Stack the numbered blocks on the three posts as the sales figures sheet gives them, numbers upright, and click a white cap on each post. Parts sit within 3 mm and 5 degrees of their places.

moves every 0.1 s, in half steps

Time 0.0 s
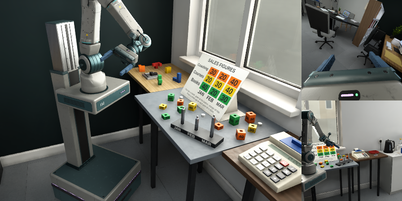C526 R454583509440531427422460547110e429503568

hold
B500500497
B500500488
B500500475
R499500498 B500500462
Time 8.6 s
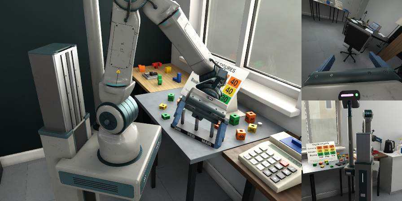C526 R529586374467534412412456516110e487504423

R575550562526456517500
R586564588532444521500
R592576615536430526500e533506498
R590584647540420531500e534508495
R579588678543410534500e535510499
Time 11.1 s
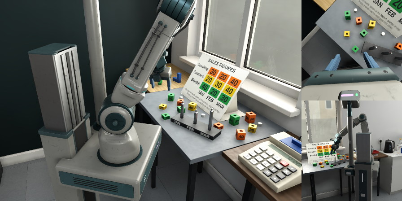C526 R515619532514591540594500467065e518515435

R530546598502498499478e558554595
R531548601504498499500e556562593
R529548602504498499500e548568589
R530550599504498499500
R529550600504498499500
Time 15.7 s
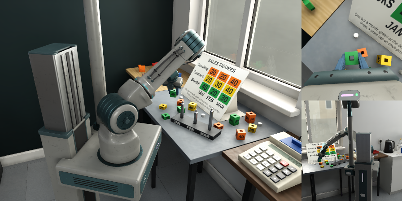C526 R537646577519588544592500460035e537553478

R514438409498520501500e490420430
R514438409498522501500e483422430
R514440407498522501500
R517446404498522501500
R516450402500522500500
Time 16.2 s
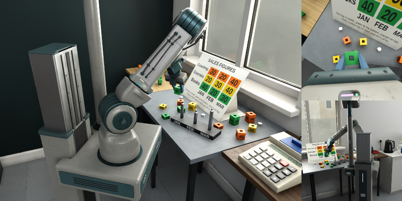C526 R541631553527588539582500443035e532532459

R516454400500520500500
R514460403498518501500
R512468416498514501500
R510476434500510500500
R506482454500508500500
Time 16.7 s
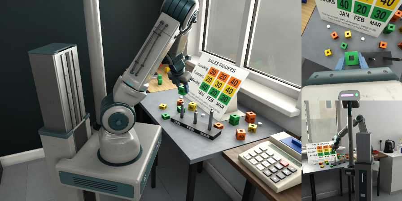C526 R544622531532588535574500433035e521518442

R505488469
R503492482498502501500
R504494488500502500500
R502498493500502500500
hold
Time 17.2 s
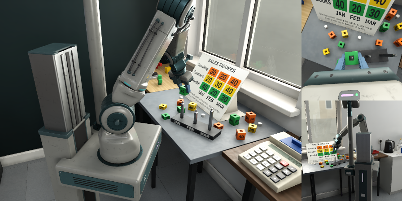C526 R545621527532588534573500431035e518515438

hold
hold
hold
R497518499
R495538497500502500500
R494548500
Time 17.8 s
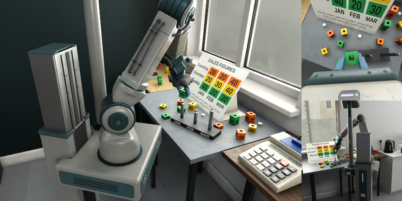C526 R544626527533588534572500431035e519516440

R494546500
R496540499
R497536499e522518516
R499540498
R499548498
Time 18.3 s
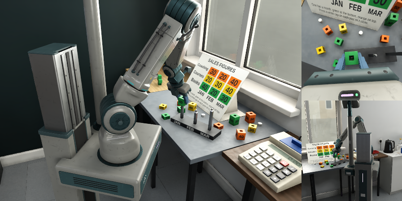C526 R544637527533588534572500431035e524521446

R499560498
R499570498
R499570498
R499560498
R499542498
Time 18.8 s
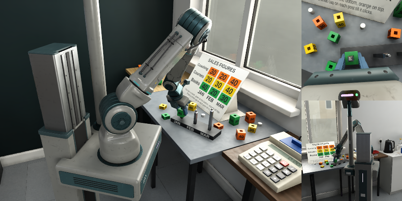C526 R544652527533588534572500431035e535532453

R499528498
hold
R499504498
hold
hold
R499500498500500500517
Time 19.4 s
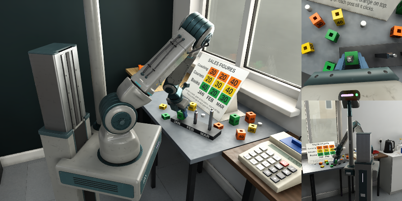C526 R544656527533588534572500431035e537535454

hold
hold
hold
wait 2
R494476494
R486454488
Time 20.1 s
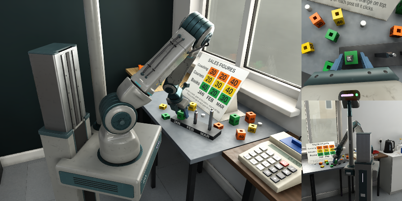C526 R543655527533588534572500431052e536534454

R480448483498502501500
R474458485498504501500
R457474491499512503500
R438488497499522503500e477490520
R427510514497530503500
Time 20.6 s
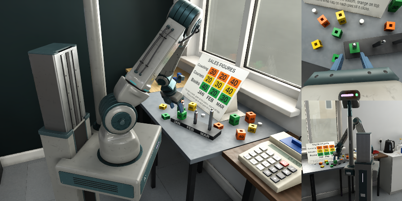C526 R534645524535589531566501425052e526525453

R429526527495534504494
R445536537495532504500
R464540537497526503500
R478534530499518503500
R488526521499512503500
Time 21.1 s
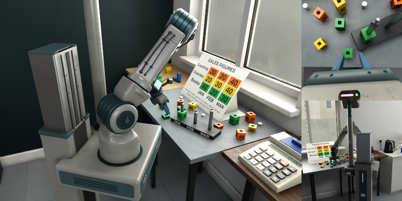C526 R521654532538590519545500411046e527534470

R494516513500506500500
R496510508500504500500
hold
hold
R500500500
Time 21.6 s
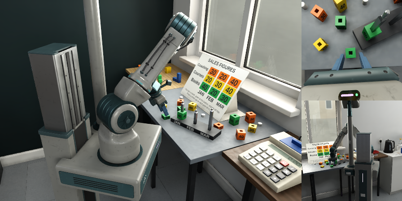C526 R520656534538591518542500409046e527537474

hold
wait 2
R501508504
R502518508500502500500
R507528508
R511530507
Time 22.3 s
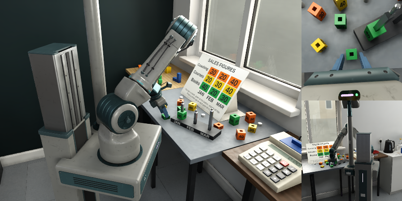C526 R521661536539591517541500409046e528540476

R510524505
R508518504
hold
hold
hold
hold
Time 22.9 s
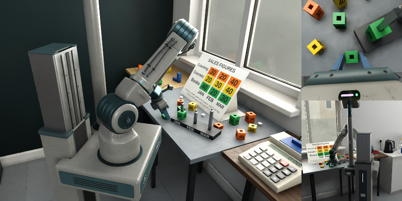C526 R522664536539591517541500409046e530543478

R500500500500500500460
R500500500500500500460
R500500500500500500460
R500500500500500500490
R500500500500500500490
R500500500500500500490
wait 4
R497480497
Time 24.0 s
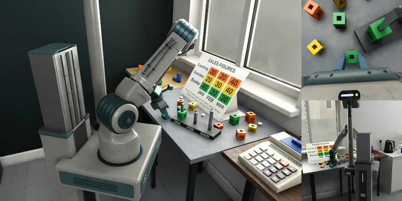C526 R522663536539591517541500409035e530543478

R494458494e492470475
R496432482500498500500e487448454
R505418469500494500500
R514410458500488500500
R522412451500484500500
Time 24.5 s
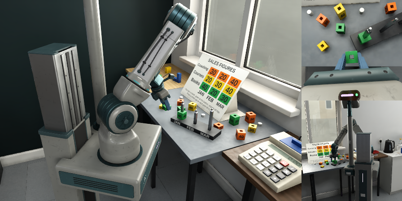C526 R523644529538591520547500411035e525529464

R536416448500480500500
R546424449500478500500
R565438454500478500500
R581452463500478500500
R591464470501478502500e516498421
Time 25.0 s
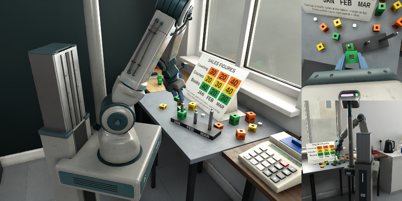C526 R536628518533591526561500421035e517515439

R592472474502480499500e531510429
R581478478502484499500
R564484483500488500500
R542488488500492500500
R529492491
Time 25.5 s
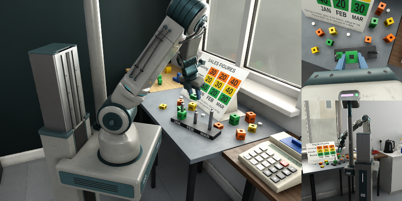C526 R556623513529591530571501430035e525519425

R517496494499498498500
R511498496499498498500
R506498498
R502498499
hold
hold
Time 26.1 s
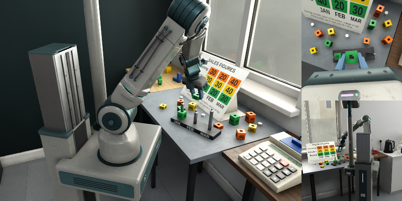C526 R558623512530591530572500431035e526519423

hold
R500520500
R500542500
R499556498
R499556498
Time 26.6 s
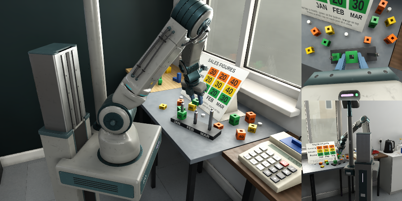C526 R558631512530591530572500431035e528521427

R499552498
R501546497
R501540497
R499538498
R500546500
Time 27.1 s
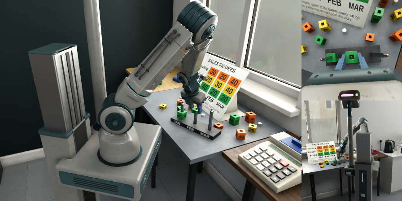C526 R558643512530590531572500431035e533526433

R500560500e543542515
R500566500e551552513
R499562498
R499544498
R500528500
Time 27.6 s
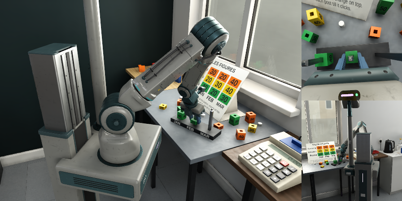C526 R558657512530590531572500431035e544537436

R500514500
hold
hold
R500502500501500502517
hold
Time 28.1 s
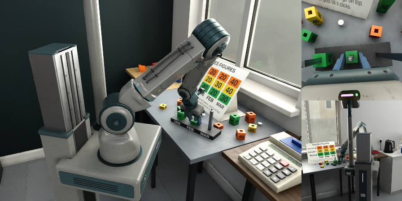C526 R558658512530591531572500431043e545538437

R500500500
hold
hold
hold
R494478494
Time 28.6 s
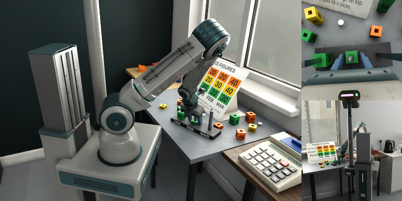C526 R558658512529591531572500431052e545538436

R487458487
R477456482500502500500
R467466483500504500500
R444470489500508500500
R420468499499514498500
